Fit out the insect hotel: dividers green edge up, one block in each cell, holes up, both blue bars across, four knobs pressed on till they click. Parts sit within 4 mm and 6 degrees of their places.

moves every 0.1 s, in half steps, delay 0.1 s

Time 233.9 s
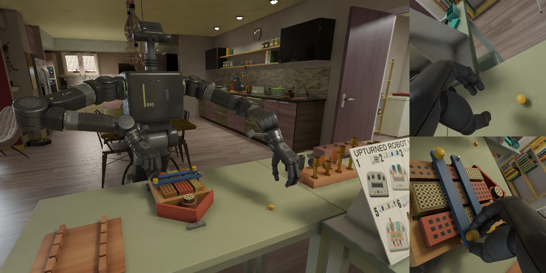C515 R447593456502600492590495457012t515535625i524565626m506560626r490541566l479539559e351529443 L571590435500600500446500584035t515478624i524428625m506428625r490460566l479461560e553538535

Rt501509497i499491498m500495498r500500497l500500497
Rt501511496m500494497
Rr500500497l501500497
Rr500500497l501501498
Rt501510497i498492497m500496498l501501498
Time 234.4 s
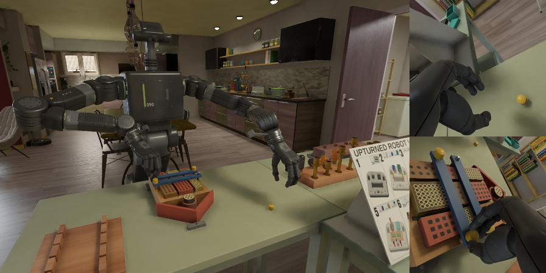C515 R447593456502600492590495457010t515536624i525563626m506559625r490541562l479539556e351529443 L571590435500600500446500584035t515478624i524428625m506428625r490460566l479461560e553538535

Rt501507498i498494498m500497499 L497498501
Rt500503499i500498499m500499499r500500501l500499500 L492496498
R499498502t500499500i500501500m500501500l500499501 L485498495e497494492
Rt500499500i500501500m500501500 L472512488
Rt500498500i500502500m500502500 L464530482
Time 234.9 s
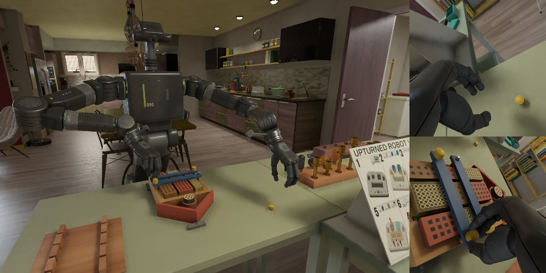C515 R447593456502600492590495457012t515535624i525564626m506560625r490540561l479539555e351529443 L569590434500600500446500584035t515478624i524428625m506428625r490460566l479461560e553538534

R499496502t500498500i500502500m500502500 L461554480
R499492502t500494500i500505500m500506500r500500501l500500501 L463566479
R499486502t500489500i499508499m500512500r500500502l500500502 L472558488
R497476501500502500500t500484500i499512499m500515500l500500503 L483536494
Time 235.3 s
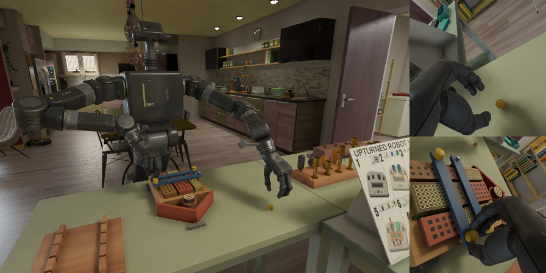C515 R447592456502600492590495457019t515532624i525567626m506563625r490540562l479539556e351528443 L562600430500600500446500584035t515478624i524428625m506428625r490460566l479461560e548543529

R495458493500508500500t500487500m500512500r500500502l500500502 L494516499
R489444481502518501500t500492500r500500502l500500502 L497504501
R480442459503536499500r500500502
R471450438504552500500m500501500
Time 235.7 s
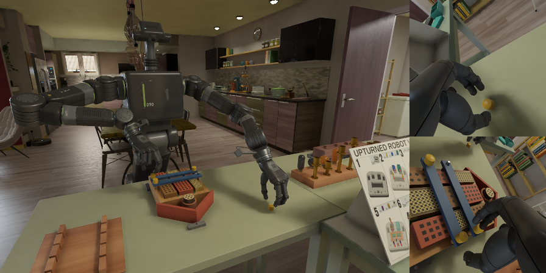C515 R446584454502600492587495452048t515516624i524579625m506578625r490540565l478539558e350525443 L560606429501600500446500584035t515478624i524428625m506428625r490460566l479461560e546545528

R464470426504562500500
R462486420504566500500t500499500
R462496420504566500500
R462498420504566500500
